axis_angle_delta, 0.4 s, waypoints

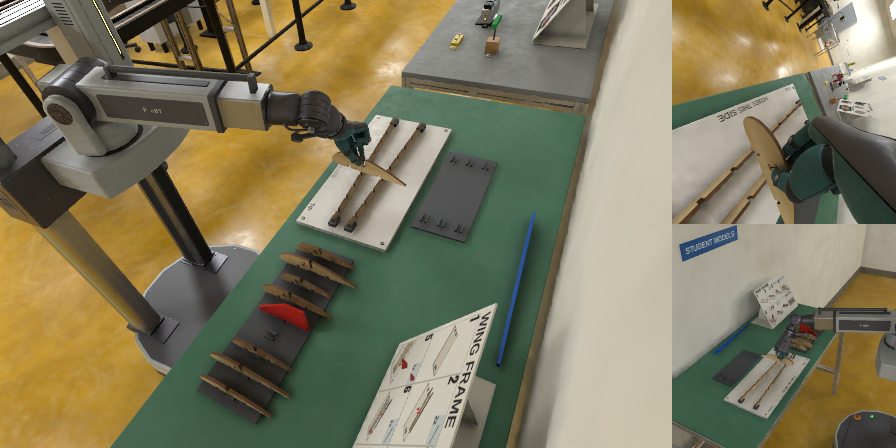R 641 232 100, 38 -4 -92, -13 99 -10, 1, tips 16 40 121, 23 59 122, 7 54 123, -8 29 64, -17 31 57. Base. Camera 1014 -538 794, -36 57 -74, 90 41 -12

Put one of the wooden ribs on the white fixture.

position: 1.0 15.2 -1.2; rotation: 0.55 0.83 -0.13 0.6; gripper: 0.0; thumb: -0.2 1.3 -0.5; index: -0.1 -0.5 -0.1; middle: -0.1 -1.0 -0.5; ring: 0.0 0.0 -0.1; little: 0.0 0.0 0.1
base: 0.0 0.0 0.0
